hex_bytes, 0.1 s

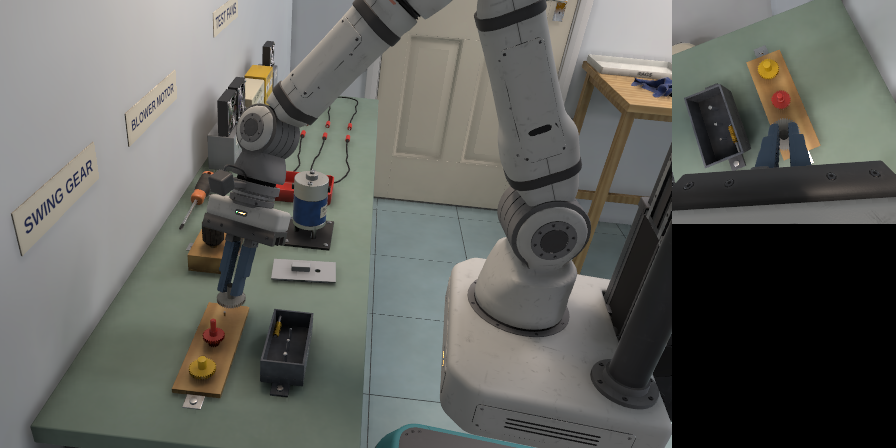R -112 514 676, -18 88 -43, -93 -1 37, 10. Camera 589, 4 51 86, 100 -7 0

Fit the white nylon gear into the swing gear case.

86E700816800800800FFF
